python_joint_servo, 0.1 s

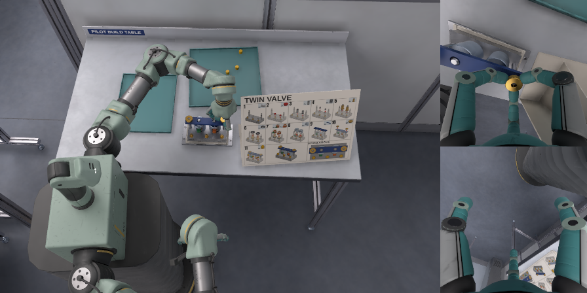R joints 105 37 -77 126 -111 125 139, 355 -140 185, 0 0 -100, 0 100 0, 142, tips 0 -82 147, 71 41 147, -71 41 147. L joints 94 64 -84 106 -129 124 42, 452 374 101, -1 1 -100, 73 69 0, 22, tips 0 20 132, 17 -9 132, -16 -9 132. Torso joints 331. Base. Camera 412 -413 1436, 1 45 -89, 100 -7 -2
right.servo_j([1.831, 0.647, -1.336, 2.206, -1.932, 2.183, 2.426])
right.gripper.move(0.142)
right.move_thumb(0.000, -0.082, 0.147)
right.move_index(0.071, 0.041, 0.147)
right.move_middle(-0.071, 0.041, 0.147)
left.servo_j([1.647, 1.117, -1.462, 1.845, -2.255, 2.171, 0.732])
left.gripper.move(0.022)
left.move_thumb(0.000, 0.020, 0.132)
left.move_index(0.017, -0.009, 0.132)
left.move_middle(-0.016, -0.009, 0.132)
torso.move(0.331)
base.move(0.000, 0.000, 0.000)

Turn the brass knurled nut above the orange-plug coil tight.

left.servo_j([1.718, 1.124, -1.556, 1.853, -2.201, 2.104, 0.099])
left.gripper.move(0.007)
left.move_thumb(0.000, 0.011, 0.127)
left.move_index(0.005, -0.002, 0.124)
left.move_middle(-0.004, -0.002, 0.124)
